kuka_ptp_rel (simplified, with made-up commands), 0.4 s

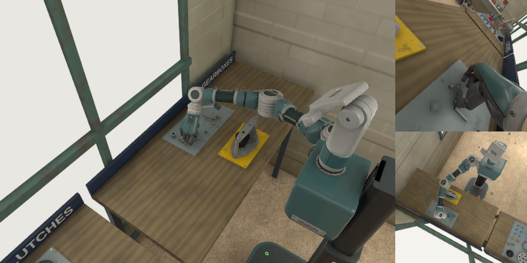R joints 73 29 -76 48 112 -83 -92, 622 -137 3, 0 0 -100, -26 97 0, 14, tips 18 27 105, 17 69 107, 7 44 74, -10 40 66, -22 39 60. Torso joints 648. Base. Camera 65 644 1091, 38 -56 -73, -83 -56 0

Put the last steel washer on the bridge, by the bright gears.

PTP_REL {A1 0.04, A2 -0.18, A3 -0.02, A4 -0.27, A5 -0.02, A6 -0.06, A7 -0.06}
GRIP(25.5)
SET_thumb({thumb_x 0.3, thumb_y -2.4, thumb_z 0.0})
SET_base({forward 0.0, left -0.1, turn_left -0.12})
